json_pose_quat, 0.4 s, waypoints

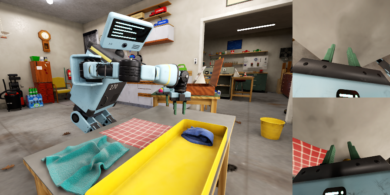R 597 -122 65, 0 0 -100, 92 38 0, 40. L 507 96 65, 0 1 -100, -93 -38 0, 39. Base. Camera 679 -927 302, -33 93 -18, 94 33 -2
{"right": {"position": [0.597, -0.122, 0.065], "rotation": [0.000, 0.557, 0.831, -0.003], "gripper": 0.040}, "left": {"position": [0.507, 0.096, 0.065], "rotation": [0.002, -0.829, 0.559, 0.001], "gripper": 0.039}, "base": [0.000, 0.000, 0.000]}

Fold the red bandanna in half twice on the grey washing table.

{"right": {"position": [0.596, -0.122, 0.065], "rotation": [0.000, 0.557, 0.831, -0.002]}, "base": [-0.013, 0.013, -0.177]}
